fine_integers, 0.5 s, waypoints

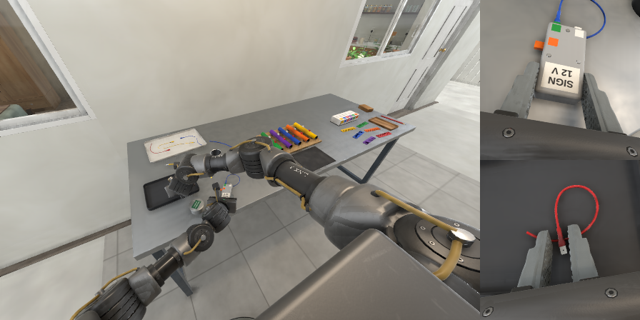R 713 -51 23, 64 6 -76, 10 -100 0, 18. L 568 -221 18, 69 -47 -56, -56 -83 0, 43. Camera 124 -42 646, 66 -37 -65, -49 -87 0
71302,-5075,2293,-29151,-1433,-10715,1822,56834,-22075,1782,24405,-7489,13016,4323

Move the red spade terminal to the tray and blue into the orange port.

71302,-5065,7363,-29161,-1429,-10711,1822,56837,-22079,1773,24407,-7494,13020,3372
